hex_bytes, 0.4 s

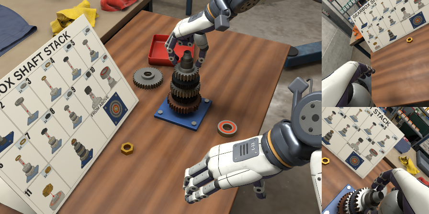R 68 522 729, 0 100 0, -95 0 31, 45, tips 15 16 125, 23 77 125, 6 77 125, -10 40 66, -21 39 60. L 112 506 335, 0 100 0, 99 0 -16, 96, tips 15 12 123, 21 -106 124, 4 -106 125, -13 -107 122, -28 -104 102. Base. Camera 1435, 0 69 73, 100 0 0

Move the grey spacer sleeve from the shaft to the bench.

804803806800800800C1B7FA8A980A80077180D80077180C800800800800800800800800800800800800000800800800800800800800800800800800800800800800800800800
